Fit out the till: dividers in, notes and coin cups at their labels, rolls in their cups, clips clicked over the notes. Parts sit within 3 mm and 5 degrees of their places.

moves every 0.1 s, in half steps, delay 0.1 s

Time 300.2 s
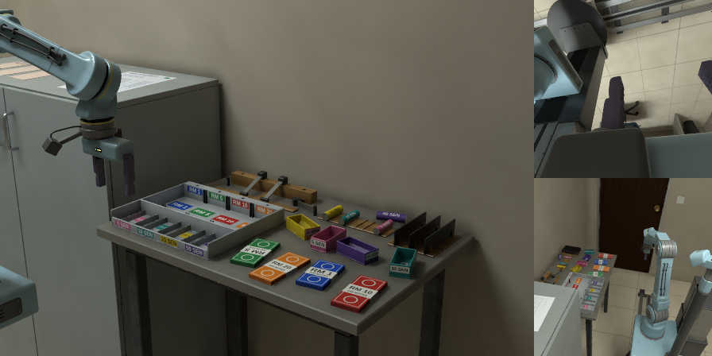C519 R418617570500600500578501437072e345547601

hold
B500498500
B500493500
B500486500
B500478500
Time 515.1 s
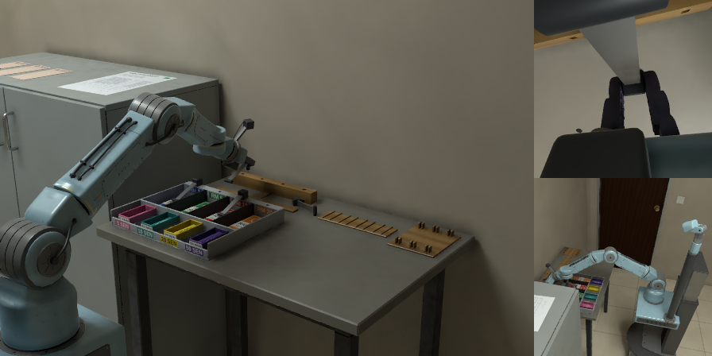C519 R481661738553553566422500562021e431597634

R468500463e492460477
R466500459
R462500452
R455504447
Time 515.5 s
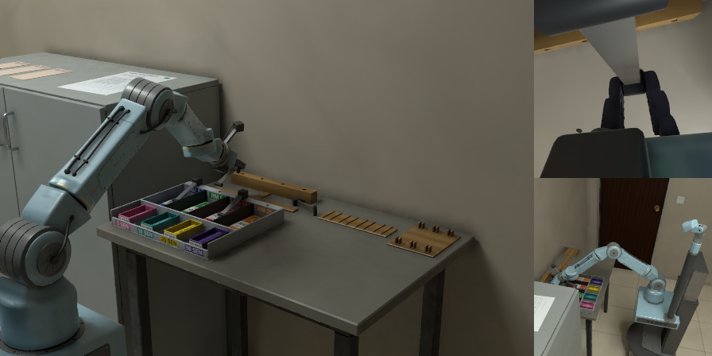C519 R475661730553553566422500562021e430588629

R457506451
R466506459
R476508470
R481510478
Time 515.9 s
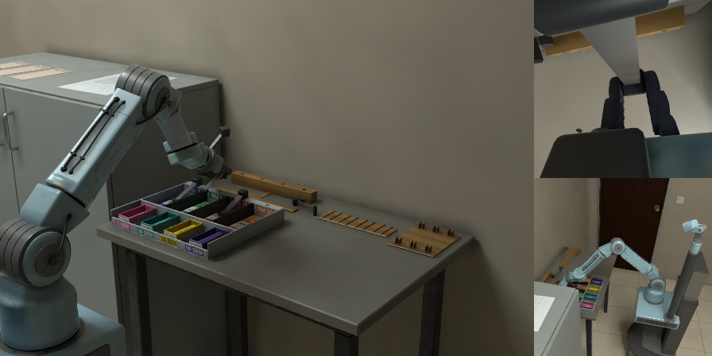C519 R466662720553553566422500562021e429582624

R489508488
R497506495
hold
R500502500
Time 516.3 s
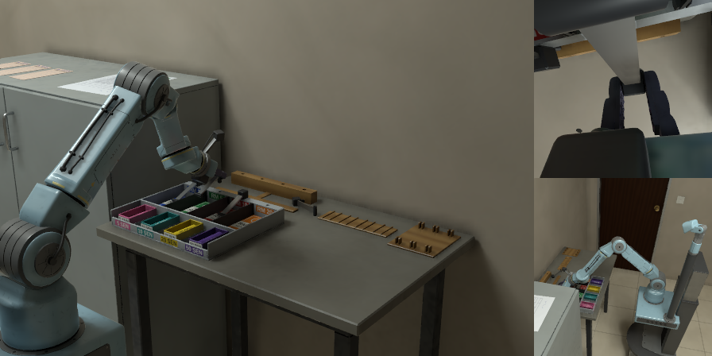C519 R465663718553554566422500562021e430582623

hold
hold
R500508500
R500518500
R500524500
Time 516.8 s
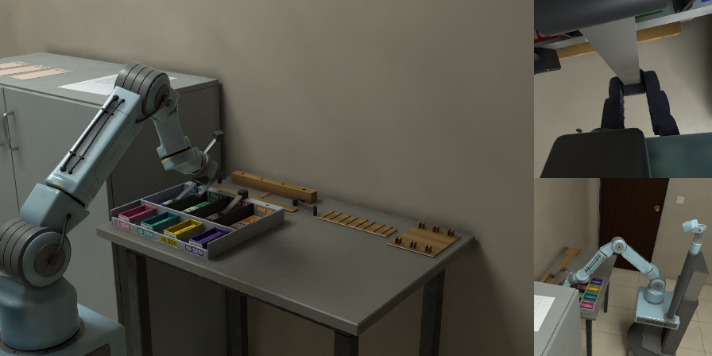C519 R464665718553554566422500562021e430583624

R500524500
R500520500
R502518499
R502518499
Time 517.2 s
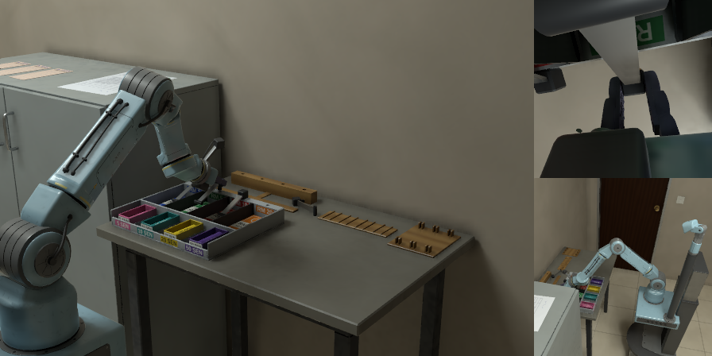C519 R464669718553554566422500562021e432586625

R500520500
R500528500499500498500
R500528500
R500540500
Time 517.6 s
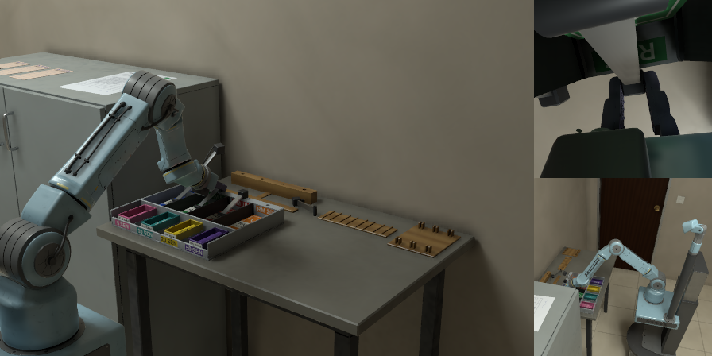C519 R464672718553552567422500563021e433588626

R502548499
R502550499
hold
R502542499
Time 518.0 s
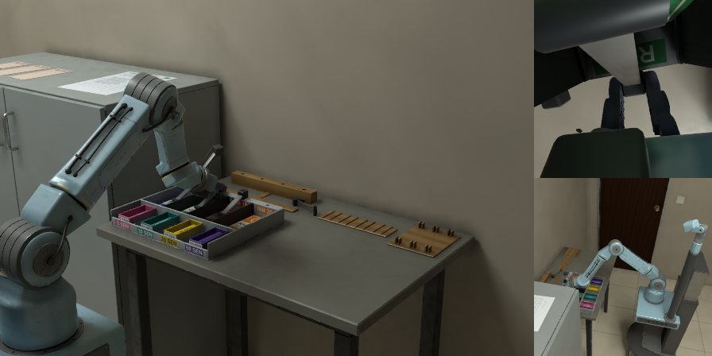C519 R464672718554550568422499563021e433589627

R502532499
R502520499
R502510499
R502508499
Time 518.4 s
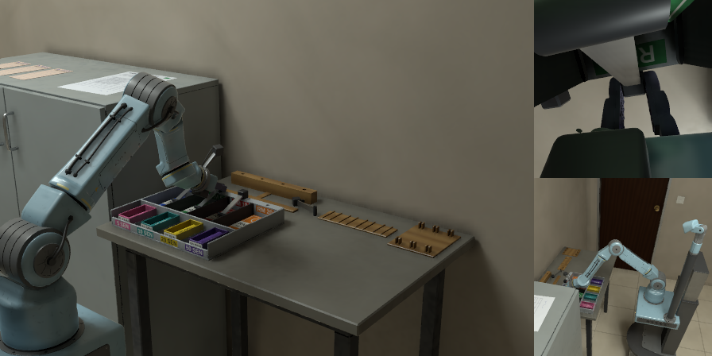C519 R464672718554551567422500563021e433588626

hold
hold
R502502499
R502498499
hold
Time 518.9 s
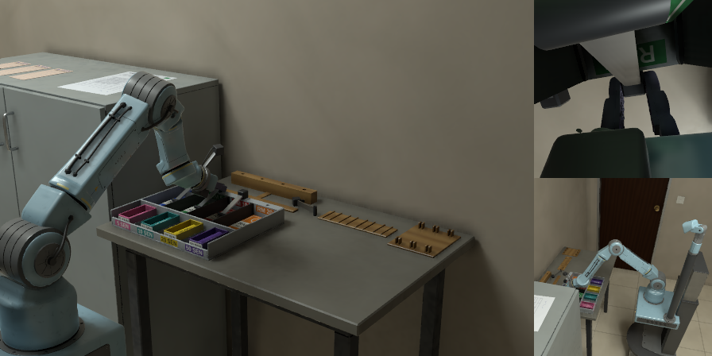C519 R464673718554552566422500563021e432588626

hold
R502498499498500501510
hold
R500498500
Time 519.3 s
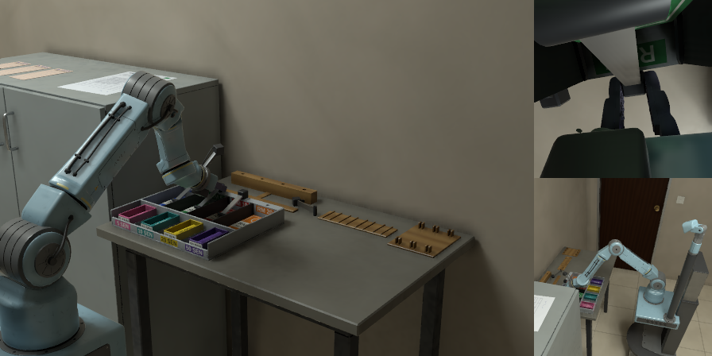C519 R465672718554552566422500563028e432587626

hold
R498492496
R496480493
R497468490
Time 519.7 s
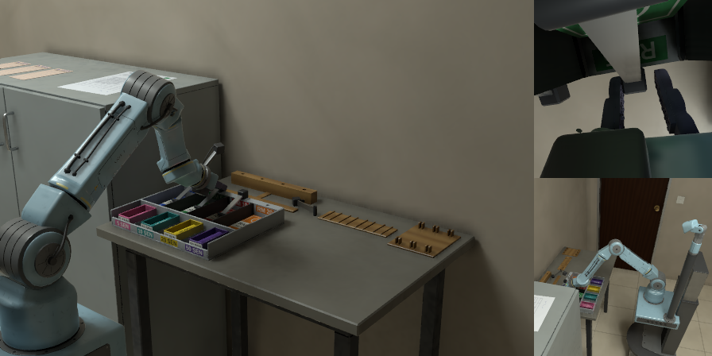C519 R464671717553553566422501563031e431585625

R500466491
R510472492497506504500
R528484496497512506500e495494498
R539494501495516507500e497504506
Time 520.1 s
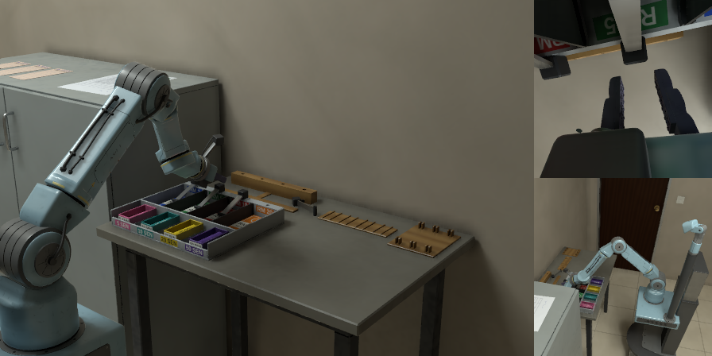C519 R466664715554555564424500565031e429581623

R547500499495520507500e495510512
R544500501495520507500e494512515
R547500502494522506500e500516516
R550500500494524506500
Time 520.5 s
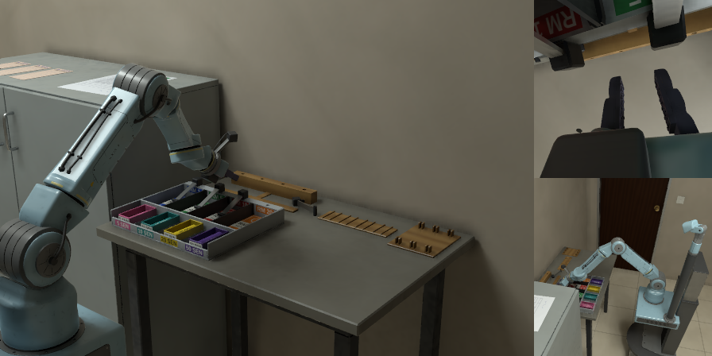C519 R475664715560560553434499575031e429584626

R555500500495524507500
R564502499496528505500
R572502499495534503500
R574506498495536503500
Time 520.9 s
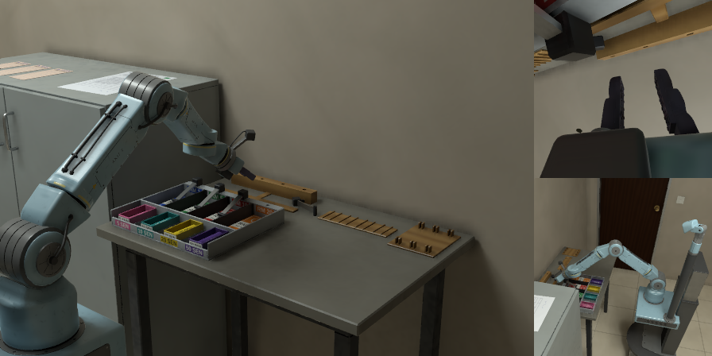C519 R489664715567564538451500587031e432592630

R576510497496536500500
R568518499497532499500
R556524501499526498500
R543526499498520496500
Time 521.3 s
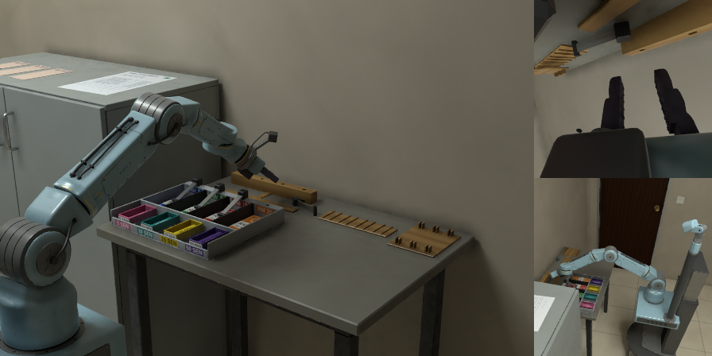C519 R505668715574566516477502597031e436606637

R525528500498512496500
R512524500499506498500
R506516499
R502508499
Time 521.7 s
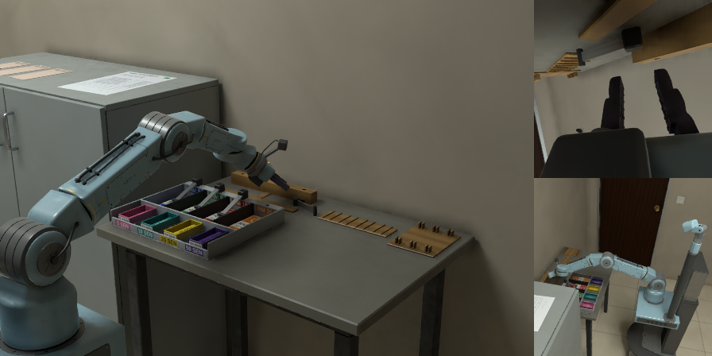C519 R509673715575565511483503598031e437614640

hold
hold
hold
R503502501500500504500
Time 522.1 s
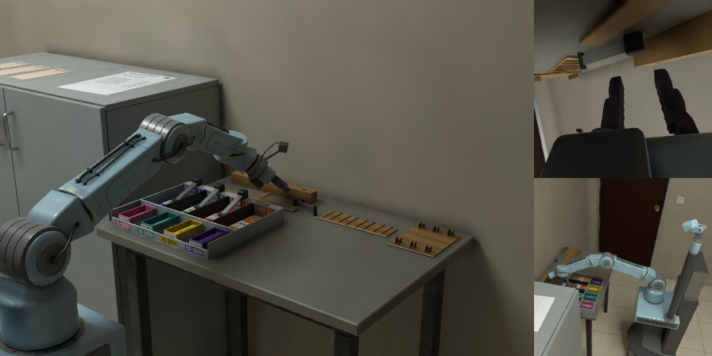C519 R509673715575565511483503598031e437614640

R505508502499500510500
R508516502497502515500
R509522504498502517500
R512528505498500513500
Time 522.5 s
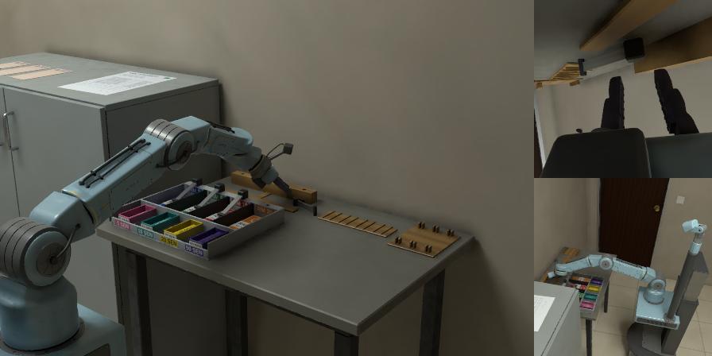C519 R511676716569572510483503599031e439620640

R514532504
R512532505
R509526504
R506518503
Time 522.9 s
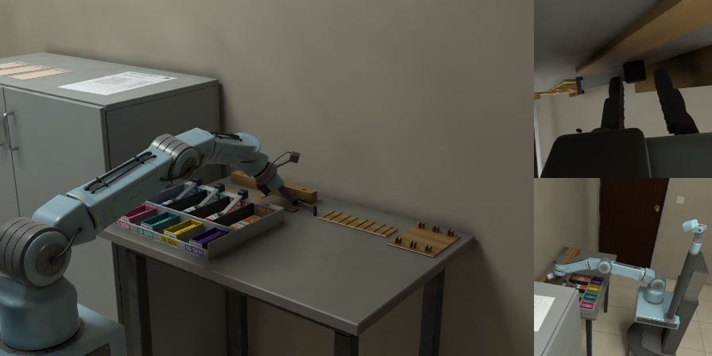C519 R513683716567574509483503598031e441628641

R504510503
hold
hold
R500500500500500500469
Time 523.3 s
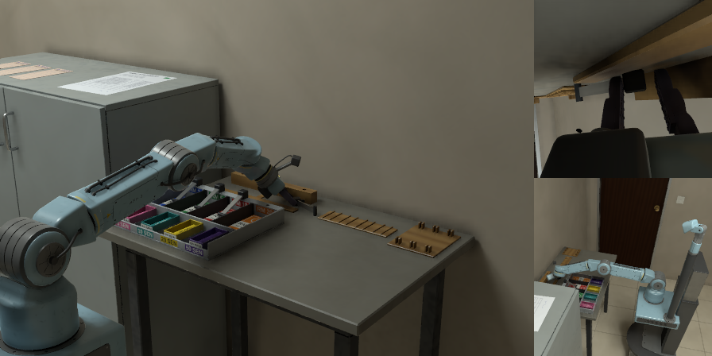C519 R513684717567574509483503598031e441630642

hold
hold
hold
hold
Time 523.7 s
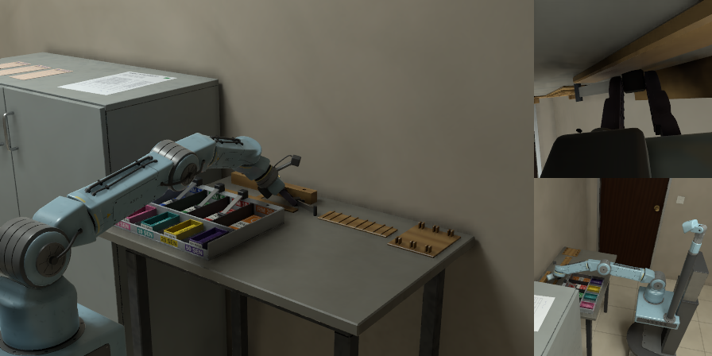C519 R514684717567574509483503598021e441630642

hold
R500498500
R500488500
R500472500501500502500
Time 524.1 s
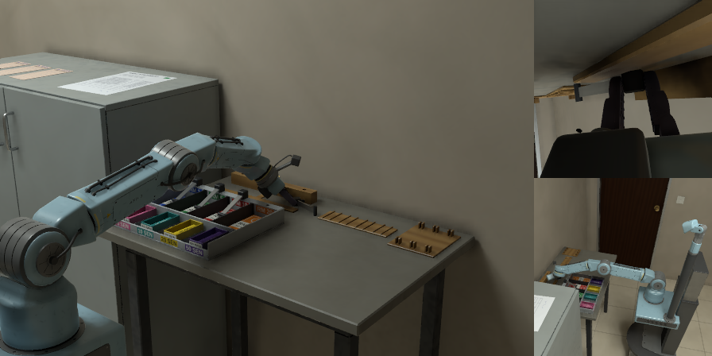C519 R513682717567574509483503598020e441630642

R499448498502500504500
R498430496503502505500
R493424492508504514500
R491428487512506521500
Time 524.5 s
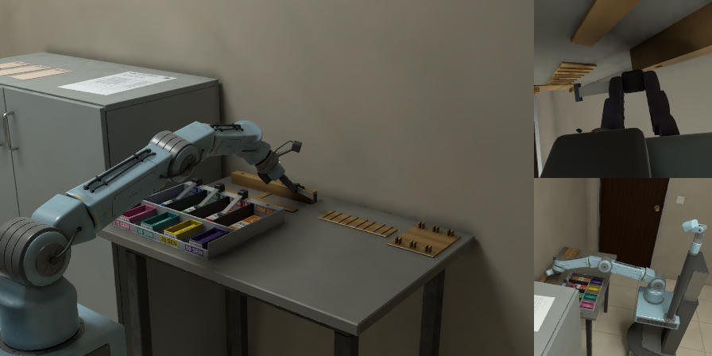C519 R513668716561578512485497599020e441622640

R490440482516508525500
R486456483515510528500
R487468480515510531500
R485474481516510533500
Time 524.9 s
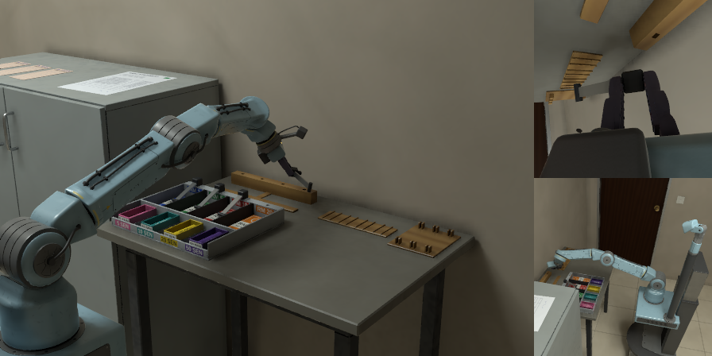C519 R510659712547587516492485599020e444613634

R487480480516512533500
R485488481516512533500
R485490481514512533500
R484492479513512532500e528492468
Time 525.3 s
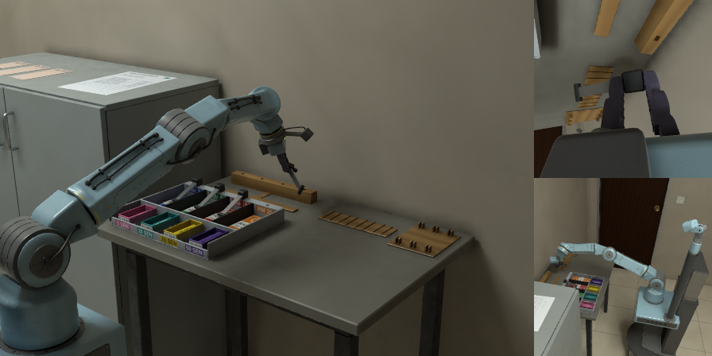C519 R507655708526593524506474596020e449609627

R485498481511512533500e528496468
R487496480511512533500e526498472
R485498481509512534500
R484500479509512534500
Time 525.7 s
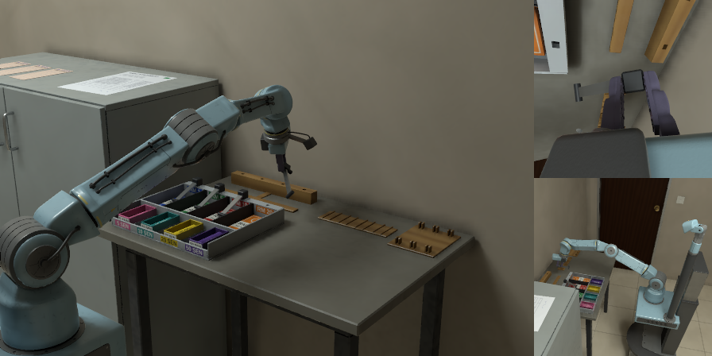C519 R503655704503595531524469592020e455608621

R484500479509512534500
R485500481508512535500
R485502481506512536500
R487502480506512536500
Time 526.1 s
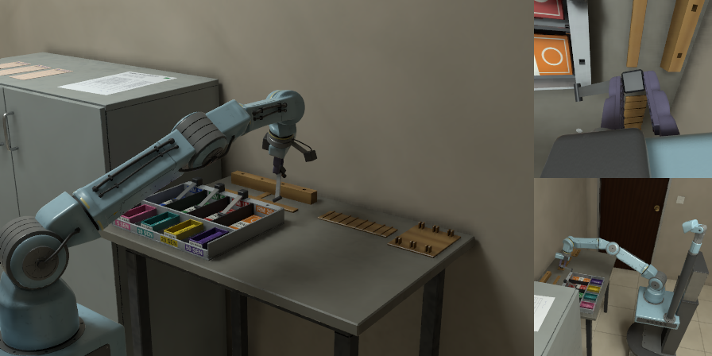C519 R500655699482591537540473587020e460609615

R484500479506512536500
R485502481504510537500
R485504481504510537500
R487506480503510535500
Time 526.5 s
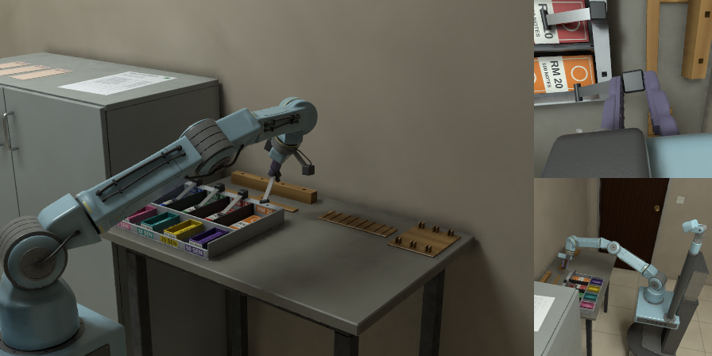C519 R497655696464583542552481583020e465612610

R486506478502510533500
R485510481500508534500
R489512483500508530500
R491514487499506523500
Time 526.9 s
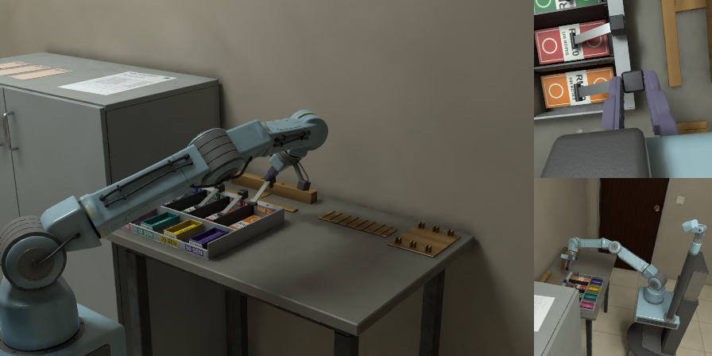C519 R494657691448572545561494579020e469615605

R494516489501504518500
R494520494501502513500
R498516496
R499508498
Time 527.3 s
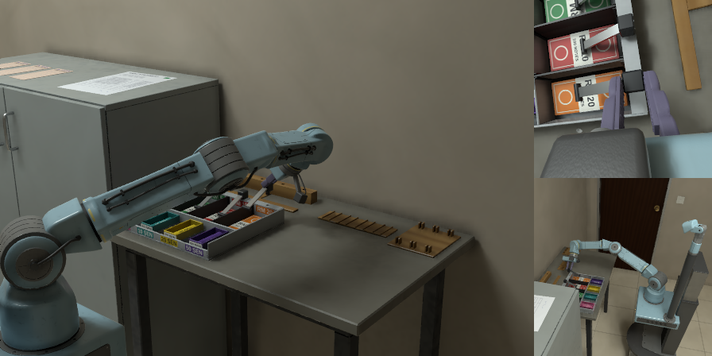C519 R493660690442567547562500578020e471618603

R500504500500500500500
hold
hold
hold
R500510500499500498500
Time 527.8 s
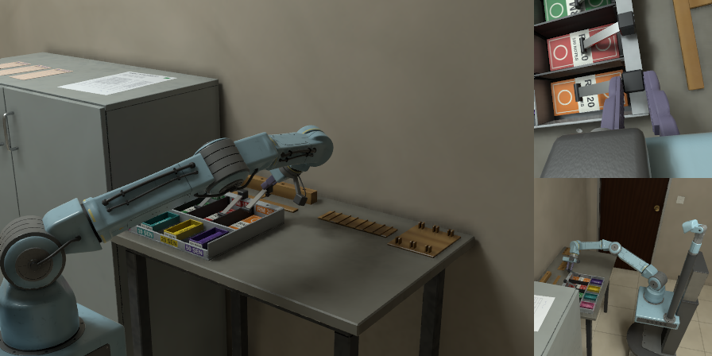C519 R493661690442567547563500578020e471619603

R500518500
R500522500497500499500
R500522500
R499522503
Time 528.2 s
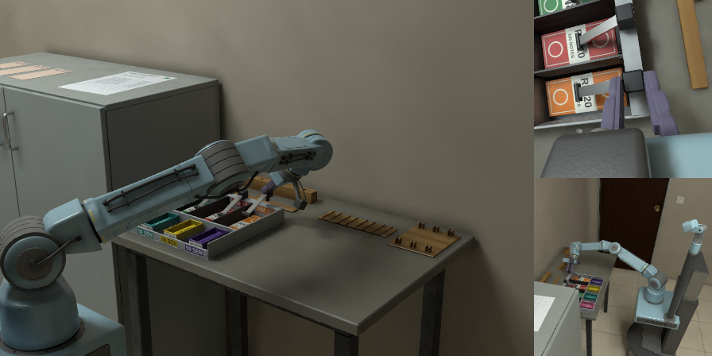C519 R493665690442568546562501578020e471620603

R500518500
R500514500
R500512500
R500508500
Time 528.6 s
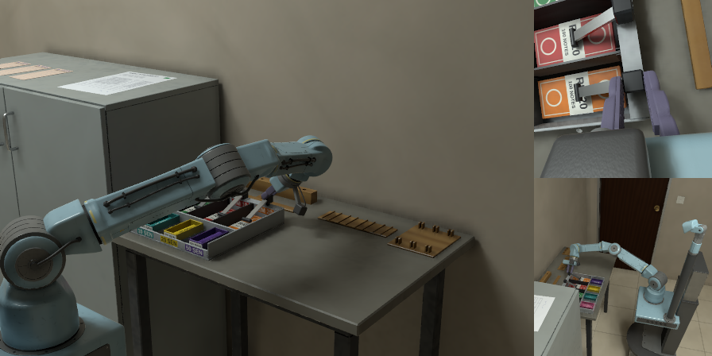C519 R493669690442568546563501578020e472622603

hold
hold
hold
R500516500
R500530500
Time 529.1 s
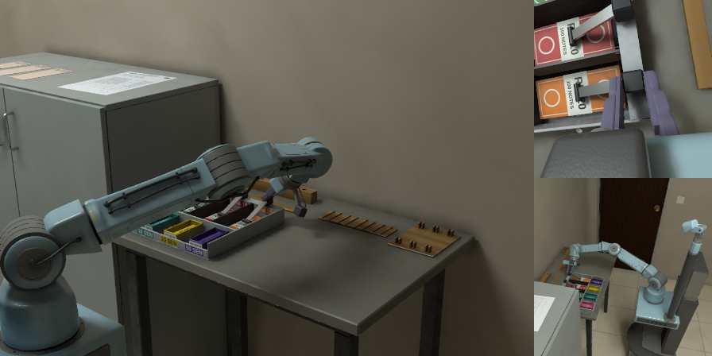C519 R493669690442568546563500578020e472622603

R500538500
R500548500
R500550500
hold
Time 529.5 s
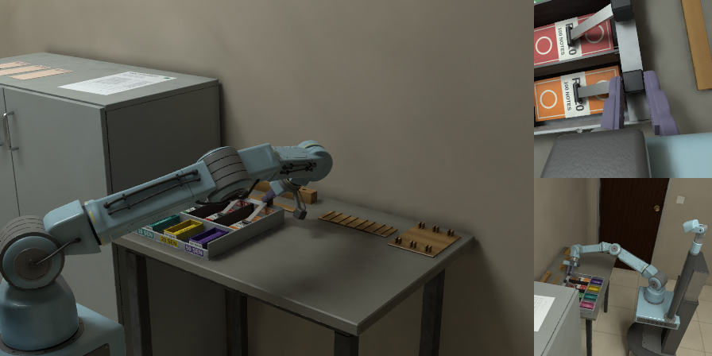C519 R493670690442566548563498578021e473624602

R500540500
R500528500
R500518500
R500508500
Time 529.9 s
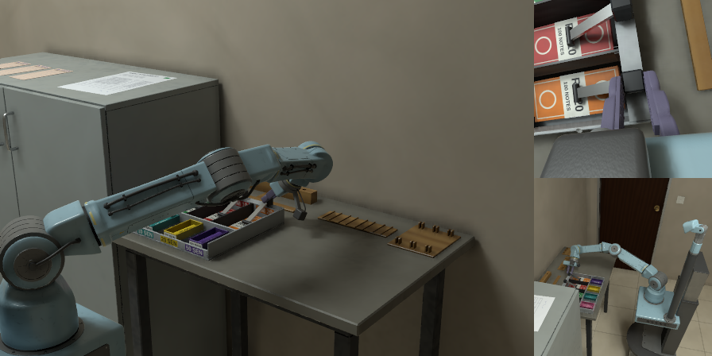C519 R493670690442566548563499578021e473623602

R500506500
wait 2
R500502500
R500498500
hold
R500496500
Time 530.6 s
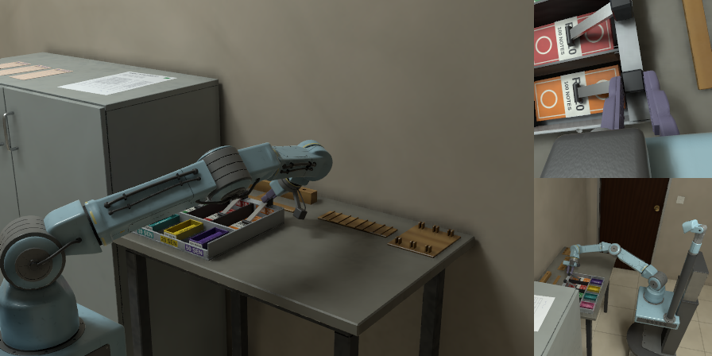C519 R493670690442567546563500578020e472623603

hold
hold
R500496500499500498539
hold
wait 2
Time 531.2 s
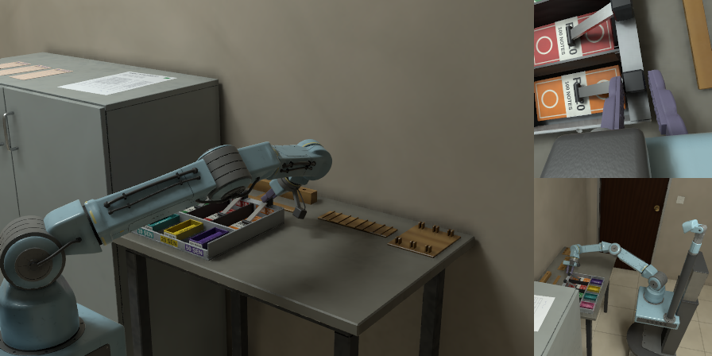C519 R493670690443568546563500578043e472622603

hold
hold
R504494498
R506482494
